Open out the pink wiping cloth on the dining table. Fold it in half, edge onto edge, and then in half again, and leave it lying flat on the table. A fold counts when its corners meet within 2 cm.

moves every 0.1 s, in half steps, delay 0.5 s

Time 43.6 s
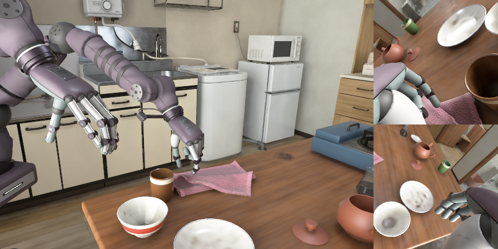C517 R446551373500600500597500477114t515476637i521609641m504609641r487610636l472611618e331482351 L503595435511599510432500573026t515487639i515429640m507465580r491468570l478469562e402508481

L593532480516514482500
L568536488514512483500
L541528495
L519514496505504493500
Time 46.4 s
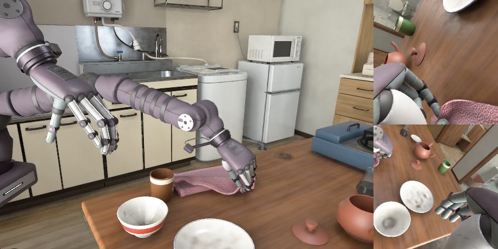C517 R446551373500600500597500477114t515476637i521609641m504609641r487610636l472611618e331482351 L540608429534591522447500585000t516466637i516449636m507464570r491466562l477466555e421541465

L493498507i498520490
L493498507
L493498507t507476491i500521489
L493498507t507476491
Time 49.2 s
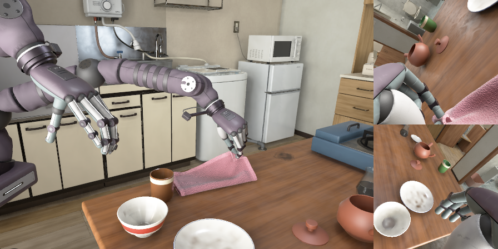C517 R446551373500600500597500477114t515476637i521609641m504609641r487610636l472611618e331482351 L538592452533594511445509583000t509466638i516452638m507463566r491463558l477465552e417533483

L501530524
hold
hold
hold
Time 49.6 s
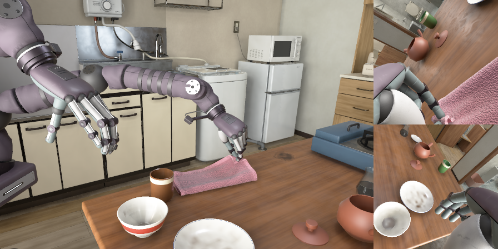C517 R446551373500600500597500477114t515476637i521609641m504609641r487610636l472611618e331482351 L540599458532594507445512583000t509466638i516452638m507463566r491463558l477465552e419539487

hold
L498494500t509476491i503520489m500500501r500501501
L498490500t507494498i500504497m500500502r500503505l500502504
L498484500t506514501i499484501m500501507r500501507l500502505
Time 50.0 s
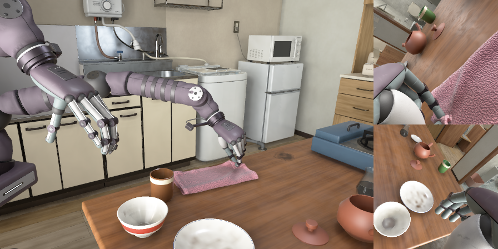C517 R446551373500600500597500477114t515476637i521609641m504609641r487610636l472611618e331482351 L541605463533594505445514583000t509466638i516452639m507463566r491463558l477465552e420543489

L496478500t507521501i499477502m500502508r500504509l501504508
L496470500t506523501i499475503r500502508l500502507
L496462498t501512500i500489501m499500507r500502505
L487454492t500503500i500498500m499500506
L474450485e479456522
L455454475
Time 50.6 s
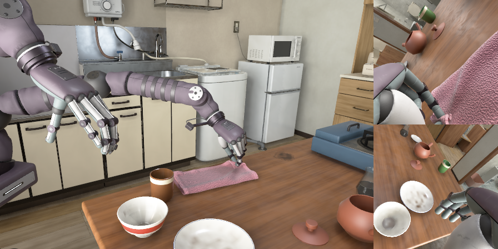C517 R446551373500600500597500477114t515476637i521609641m504609641r487610636l472611618e331482351 L541605464532594505445514583000t510468638i516450638m507463568r491466562l478466556e420543489

L443464469
L453478474t500499500
hold
hold
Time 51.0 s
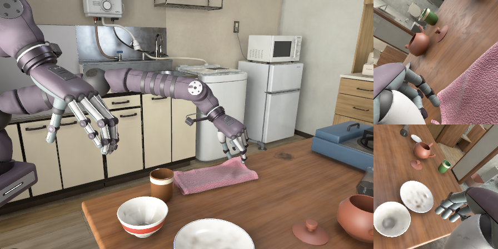C517 R446551373500600500597500477114t515476637i521609641m504609641r487610636l472611618e331482351 L540599463533594505445514583027t515488639i515428640m506464578r491468570l478468562e419541489

hold
hold
hold
L491488495493478505500t500496500i500505500
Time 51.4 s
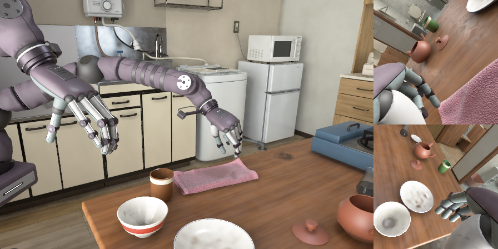C517 R446551373500600500597500477114t515476637i521609641m504609641r487610636l472611618e331482351 L533593459533594505445514583026t515488639i515429640m506465580r491468570l478468562e413530494

L483480488487454509500
L466472476483436512500t500496500
L451474468481430512500t500496500i500504500
L438482465481430512500t500499500e445394401
L428488462481430512500t500498500i500502500e440402387
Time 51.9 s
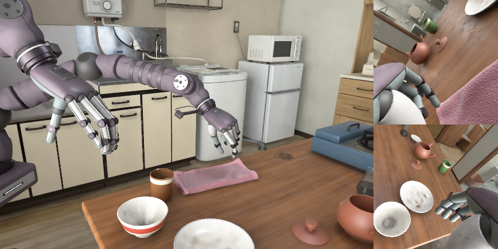C517 R446551373500600500597500477114t515476637i521609641m504609641r487610636l472611618e331482351 L532593459533594505445514583025t515487639i515429640m506465580r491468570l478468562e412528495

L422494459481432512500t500493499i501507498m500500499r500500499l500500499e438416376
L418500458481434512500t500499500i500501500m501500500r500500501l501500500e437432366
L416508458481434512500t500495499i500506498m500500499r500500499l500500499e438450352
L416514458481430512500t499503501i499497501m500500501r500500501l500500501e437470342
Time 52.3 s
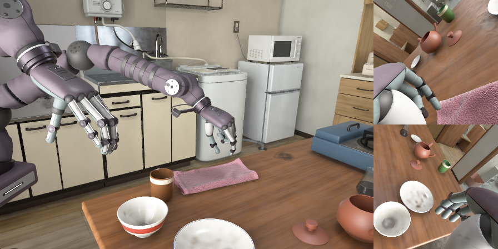C517 R446551373500600500597500477114t515476637i521609641m504609641r487610636l472611618e331482351 L526590455524597506420516558017t515482639i515435640m506465580r491468570l478468563e405512483

L418522458482428514500t500502501e443488345
L424530461483426512500e450506359
L435540466483432512500t500501500e465518383
L451550474485438510500
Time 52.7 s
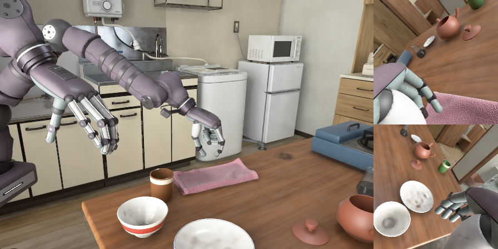C517 R446551373500600500597500477114t515476637i521609641m504609641r487610636l472611618e331482352 L515590448516599503405515528011t515477639i516439639m506465579r491468570l478468562e398502469

L468544484489454509500
hold
hold
L496502500
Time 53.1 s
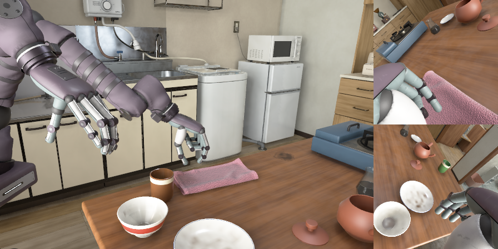C517 R446551373500600500597500477114t515476637i521609641m504609641r487610636l472611618e331482352 L502593441509600497401509488014t515480640i515437640m506465580r491468570l478468563e388498445

hold
hold
hold
L500502502
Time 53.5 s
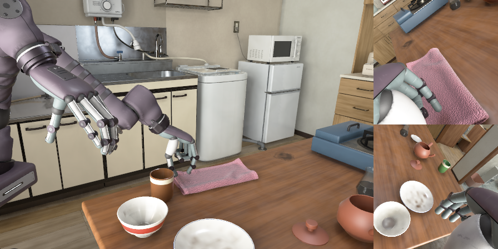C517 R446551373500600500597500477114t515476637i521609641m504609641r487610636l472611618e331482352 L495600438506599491408502460015t515480640i515437640m506465580r491468570l478468563e385501432

L506516505
L511530509500498500500
L511536509
L507532507
L504520504
L500508502498500500500
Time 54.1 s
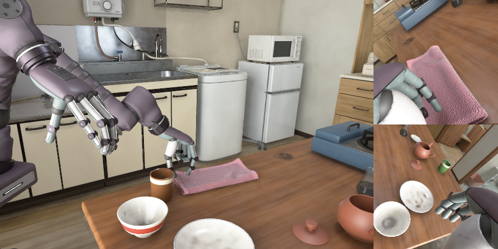C517 R446551373500600500597500477114t515476637i521609641m504609641r487610636l472611618e331482351 L495601438506599491409502459015t515480640i515437640m506465580r491468570l478468563e385502432

L500502502i500499500
hold
hold
Li500498501
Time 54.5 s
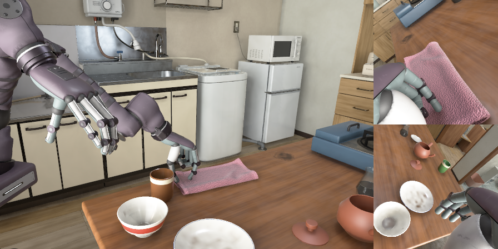C517 R446551373500600500597500477114t515476637i521609641m504609641r487610636l472611618e331482351 L497607439506599492409502458015t515480640i515437640m506465580r491468570l478468563e389506430

L500500500t500495500i500503501
L504500502
L506500503502500500500t500495500i500505500
L507502505t500496500i500506500
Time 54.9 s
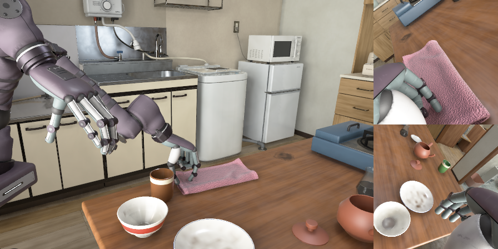C517 R446551373500600500597500477114t515476637i521609641m504609641r487610636l472611618e331482351 L497607439506599491409501458014t515480640i515437640m506465580r491468570l478468563e389506430

L508500503t500496500i500505500
L507500505t500496500i500505500
L506500503t500496500i500505500
L506500505t500495500i500505500
L506500505t500495500i500505500
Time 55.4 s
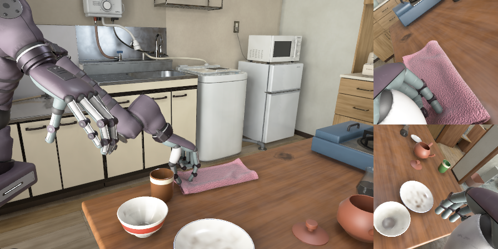C517 R446551373500600500597500477114t515476637i521609641m504609641r487610636l472611618e331482351 L497607439506599491409501458008t515476640i515440641m506465580r491468570l478468563e390506431

L507500505t500494500i500506500
Lt500494500i500506500
Lt499498499i500506499
L506492505
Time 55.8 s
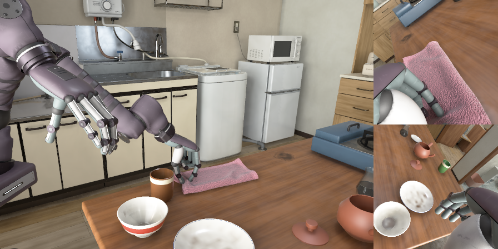C517 R446551373500600500597500477114t515476637i521609641m504609641r487610636l472611618e331482351 L499607440506599492409502458002t515472640i515446641m506465580r491468570l478468563e391507431

L515476510t501484495i502513494m500500498r500500498l500500498
L526454515t502472491i504523488m500500496r500500496l500500497
L538432518500500498500t503464487i506530482
L546422523502500498500m500500496r500500496l500499497
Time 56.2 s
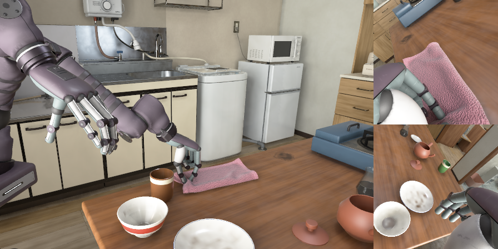C517 R446551373500600500597500477114t515476637i521609641m504609641r487610636l472611618e331482351 L500607440506599492409502459000t515471641i515451642m506465580r491468570l478468563e392507432

L552418524504500496500m500500496r500499496l500499497
L559422529i506531481m500500496l500499497
L565430530504500496500m500500496r500499497l500499497
L569444534504500496500m500500496r500499497l500499497
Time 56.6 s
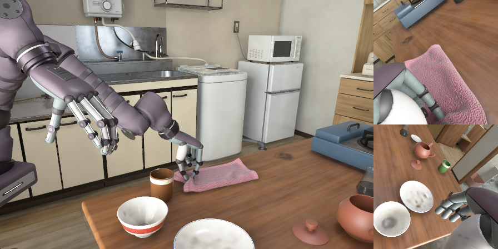C517 R446551373500600500597500477114t515476637i521609641m504609641r487610636l472611618e331482351 L502604441505599492409501458000t515470640i515452641m506464578r491468569l478468561e392506435

L571464534504502496500m500500496r500499497l500499497
L559480529m500500496r500499497l500499497
L538492518502500498500m500499496r500499497
Lr500499498l499499498
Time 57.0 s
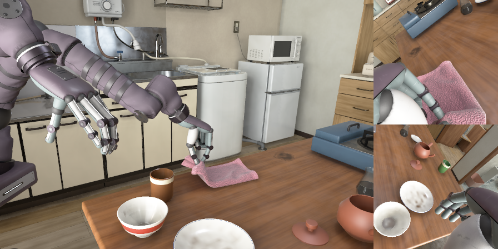C517 R446551373500600500597500477114t515476637i521609641m504609641r487610636l472611618e331482351 L512591446507600494409503459000t515469640i515452641m507464573r491467563l478467557e397506444

Lm500499498r500498499l499499499
L498498502
hold
hold
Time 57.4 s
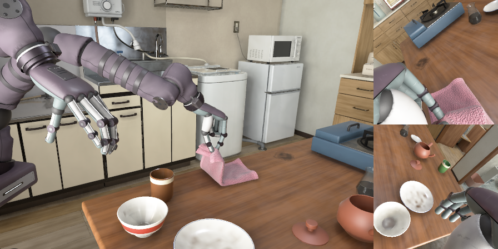C517 R446551373500600500597500477114t515476637i521609641m504609641r487610636l472611618e331482351 L522585450508600496409505459000t515469640i515452641m507464569r491466560l478466554e402510448

hold
L502498502
L517508510502500500500
L536522518504502500500
L551540526
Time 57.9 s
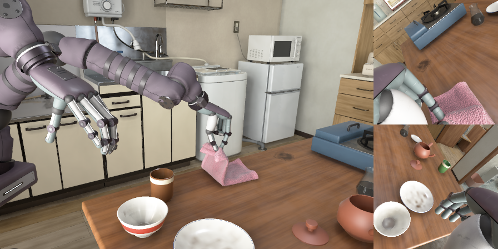C517 R446551373500600500597500477114t515476637i521609641m504609641r487610636l472611618e331482351 L524585452508600496409506459000t515469640i515452641m507463566r491463558l477465552e404512448

L557552529504502500500
L555562528
L551566526504500498500
L544560523
L534550518
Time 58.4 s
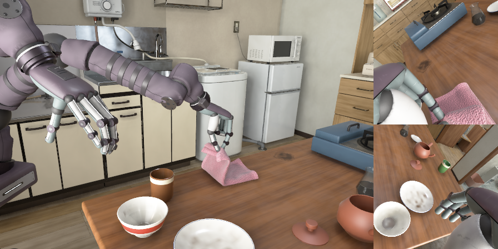C517 R446551373500600500597500477114t515476637i521609641m504609641r487610636l472611618e331482351 L526586453508600497409506459000t515469640i515452641m507463566r491463558l477465552e406514449

L521530512
hold
hold
hold
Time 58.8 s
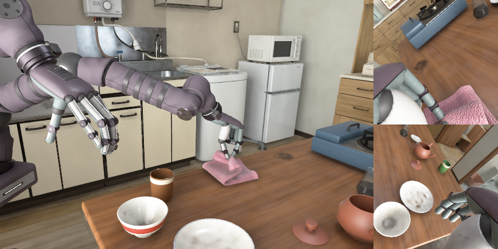C517 R446551373500600500597500477114t515476637i521609641m504609641r487610636l472611618e331482351 L536596457507600499409506460000t515469640i515452641m507463566r491463558l477465552e415528452

hold
hold
hold
L498498498
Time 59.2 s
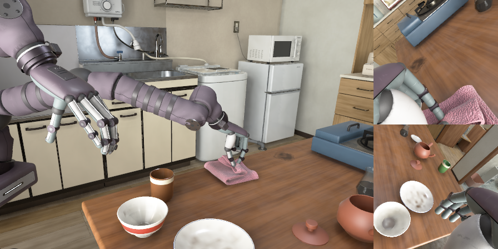C517 R446551373500600500597500477114t515476637i521609641m504609641r487610636l472611618e331482351 L541602460508600500409507460000t515469640i515452641m507463566r491463558l477465552e419537453

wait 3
L498496500i506530482
L498494500t502477491i504521488m500500502r500502502l501501502
L498488500t501495497i502501496m500502509r500502506l501502505
L498480500t500508499i500487499m500501509r500504509l501504508
L498470500t499511500i499486500m500502510r500503509l500503507
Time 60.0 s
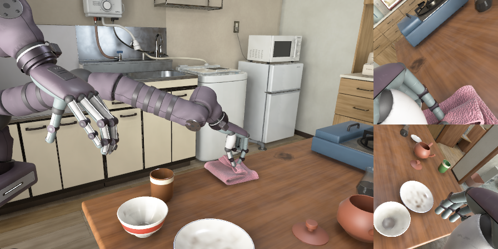C517 R446551373500600500597500477114t515476637i521609641m504609641r487610636l472611618e331482351 L541602460508600500409507460000t515469640i515452641m507463566r491463558l477465552e419538453

L496460500t498512500i498487500m500501507r500501506l500501506
L488444501t499505500i499495500r500500503
L480430500t500501500
L470424501i500502500
L464432502t500499500
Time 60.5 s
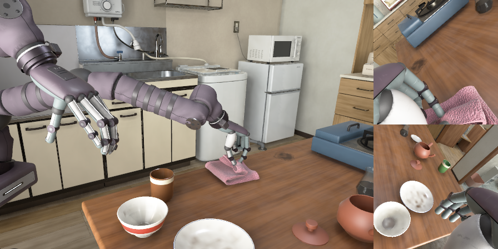C517 R446551373500600500597500477114t515476637i521609641m504609641r487610636l472611618e331482351 L541601460508600500409507460002t516471639i516445640m507464574r491467565l478468558e419537453

L470454501
L482474502
hold
hold
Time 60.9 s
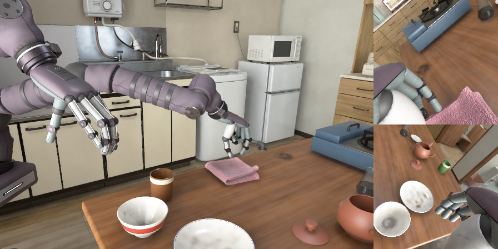C517 R446551373500600500597500477114t515476637i521609641m504609641r487610636l472611618e331482351 L539592459508600500409507460014t515479639i515436640m507465580r491468570l478468563e417533453

hold
hold
hold
L518502484488500497500
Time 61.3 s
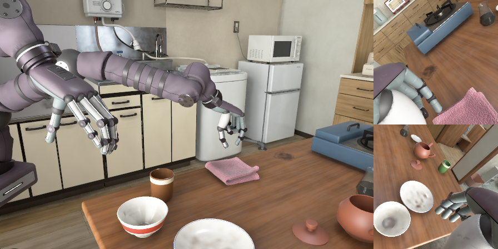C517 R446551373500600500597500477114t515476637i521609641m504609641r487610636l472611618e331482351 L535585460508600500409507460012t515479639i515438640m507465580r491468570l478468563e413524453

L538508468479500492500
L553522458467498488500
L553536456461498486500
L544548465457496485500
L533558474457498485500
L522566484467498486500
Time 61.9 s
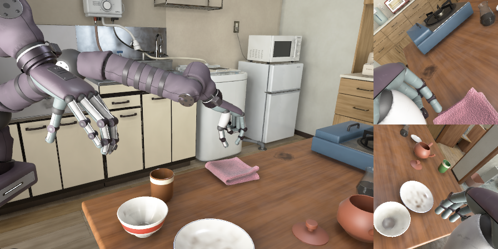C517 R446551373500600500597500477114t515476637i521609641m504609641r487610636l472611618e331482351 L537585458509600497409507460012t515479639i515438640m507465580r491468570l478468563e415527454

L511570489477498491500
L505560493
L500548498
L498536500
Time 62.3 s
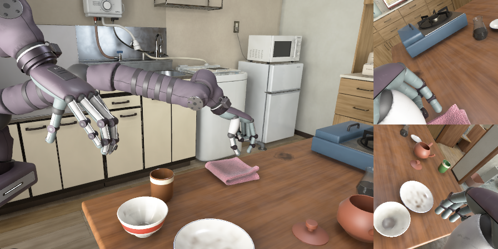C517 R446551373500600500597500477114t515476637i521609641m504609641r487610636l472611618e331482351 L545590451515597480409505458012t515479639i515438640m507465580r491468570l478468563e419535456

L498526500
L498514500
L498506500
hold
